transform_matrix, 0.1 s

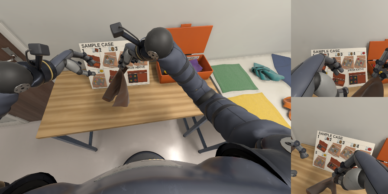R 485 37 1195, 1 53 -85, 100 -1 0, 0, tips 14 41 125, 25 47 125, 6 51 126, -10 43 56, -22 42 50. L 479 155 1207, 21 -63 -75, -98 -14 -16, 37, tips 15 -21 124, 24 -72 126, 6 -73 125, -10 -40 66, -21 -39 60. Base. Head -8 58. Camera 118 -9 1526, 52 -7 -85, -14 -99 0
right matrix: 0.002 1.000 0.007 0.485 0.847 -0.005 0.532 0.037 0.532 0.004 -0.847 1.195; gripper: 0.000; thumb: 0.014 0.041 0.125; index: 0.025 0.047 0.125; middle: 0.006 0.051 0.126; ring: -0.010 0.043 0.056; little: -0.022 0.042 0.050
left matrix: 0.000 -0.978 0.210 0.479 -0.765 -0.135 -0.629 0.155 0.644 -0.161 -0.748 1.207; gripper: 0.037; thumb: 0.015 -0.021 0.124; index: 0.024 -0.072 0.126; middle: 0.006 -0.073 0.125; ring: -0.010 -0.040 0.066; little: -0.021 -0.039 0.060
base: 0.000 0.000 0.000
head: -0.139 1.013

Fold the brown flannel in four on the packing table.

right matrix: 0.001 1.000 0.005 0.484 0.847 -0.004 0.532 0.037 0.532 0.004 -0.847 1.197; thumb: 0.021 0.084 0.099; index: 0.016 0.027 0.114; middle: 0.004 0.029 0.112; little: -0.021 0.041 0.051
left matrix: -0.001 -0.978 0.209 0.478 -0.765 -0.134 -0.630 0.157 0.644 -0.161 -0.748 1.211; thumb: 0.015 -0.020 0.124; index: 0.024 -0.073 0.125; middle: 0.006 -0.074 0.125
